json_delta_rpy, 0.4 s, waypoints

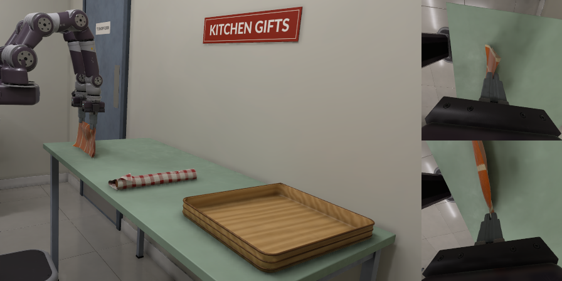R 382 -102 146, 0 0 -100, 100 0 0, 2. L 382 98 146, 0 0 -100, 100 -1 0, 2. Base. Camera -131 -1811 444, 57 80 -18, 82 -57 8

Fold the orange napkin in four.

{"right": {"position": {"x": 46.1, "y": -0.9, "z": -49.6}, "rotation": {"roll": -0.1, "pitch": -0.5, "yaw": 0.0}, "grip": 0.00}, "left": {"position": {"x": 46.7, "y": -0.6, "z": -49.6}, "rotation": {"roll": 0.0, "pitch": -0.4, "yaw": 0.0}, "grip": 0.01}, "base": {"forward": -0.1, "left": -0.1, "turn_left": 0.0}}
